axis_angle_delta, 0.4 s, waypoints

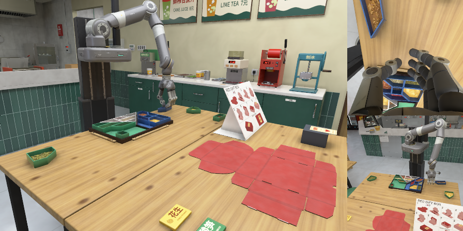R 225 388 91, 1 0 -100, 90 44 1, 16, tips 0 -21 176, 30 18 178, 0 19 178, -30 19 178. Base. Camera 1491 -424 448, -79 55 -28, 56 83 2

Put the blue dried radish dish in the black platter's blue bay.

position: -11.8 10.3 -1.2; rotation: 0.24 -0.34 0.91 4.9; gripper: 1.6; thumb: 0.0 0.0 0.0; index: 0.0 0.0 0.0; middle: 0.0 0.0 0.0; ring: 0.0 0.0 0.0
base: 0.0 0.0 0.0
